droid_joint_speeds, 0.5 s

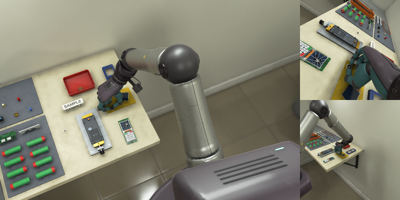R joints 10 45 4 91 -138 -58 68, 525 56 2, -14 3 -99, 18 98 0, 5, tips 18 32 107, 19 60 108, 7 44 66, -10 42 58, -22 41 53. Torso joints 647. Base. Camera -17 304 1089, 39 -31 -87, -58 -81 3

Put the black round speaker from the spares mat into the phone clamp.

[-0.12, -0.30, 0.03, 0.21, 0.08, 0.15, 0.02, 1.00, 0.000, 0.000, -0.001, -0.002, 0.001, 0.002, -0.001, 0.000, 0.000, 0.000, 0.000, 0.002, 0.000, 0.001, -0.002, 0.000, 0.000, 0.000, 0.000]
